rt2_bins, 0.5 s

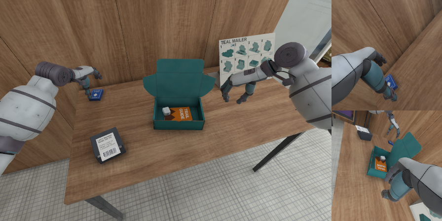R 707 -287 975, 1 0 -100, 32 95 1, 31, tips 21 32 153, 29 83 154, 6 84 155. L 831 424 931, 25 1 -97, -96 12 -25, 113, tips 21 9 153, 30 -125 154, 6 -124 154. Base. Head 2 48. Camera 191 3 1450, 67 3 -74, 4 -100 0

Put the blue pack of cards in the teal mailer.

0 128 128 128 128 128 128 188 128 128 128 128 128 128 128 128 128 167 179 107 119 118 168 15 128 128 128 128 128 128 128 128 128 128 128 128 128 128
